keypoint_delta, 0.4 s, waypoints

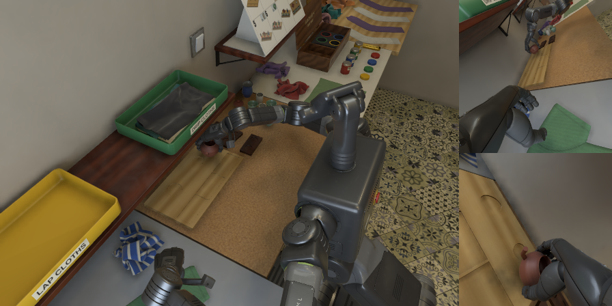R -81 984 977, -5 98 18, -99 -7 12, 69, tips 15 8 125, 21 91 125, 4 93 125, -12 89 122, -28 88 109. L -145 923 424, -1 99 10, 8 10 -99, 46, tips 15 -16 124, 21 -77 125, 4 -78 125, -13 -78 122, -28 -80 109. Base. Camera 1047, 0 72 70, 100 0 0

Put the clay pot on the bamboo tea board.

R391502368504497475547506520t501517499i500492501m501493499r500498499 L500500500500501495500500504t500500500i500500500m500500500r500500500l500500500 B500500500
